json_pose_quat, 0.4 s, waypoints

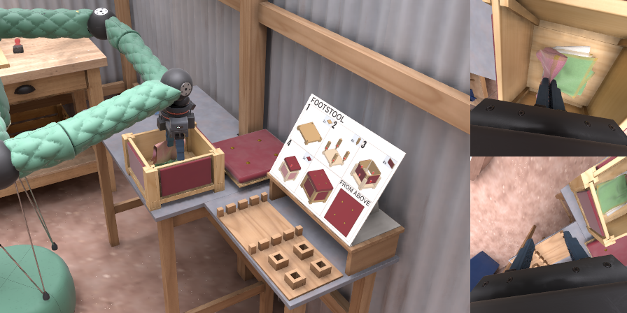R 552 -721 303, -1 0 -100, 35 94 -1, 59. L 640 -421 151, 0 23 -97, -5 -97 -23, 3. Base. Camera 43 -1941 1103, 42 74 -53, 87 -49 1
{"right": {"position": [0.552, -0.721, 0.303], "rotation": [0.005, -0.178, -0.984, 0.003], "gripper": 0.059}, "left": {"position": [0.640, -0.421, 0.151], "rotation": [0.116, -0.993, 0.023, 0.003], "gripper": 0.003}, "base": [0.000, 0.000, 0.000]}

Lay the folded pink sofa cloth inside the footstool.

{"right": {"position": [0.552, -0.722, 0.302]}, "left": {"position": [0.640, -0.455, 0.118], "rotation": [0.050, -0.998, 0.023, 0.002], "gripper": 0.006}}
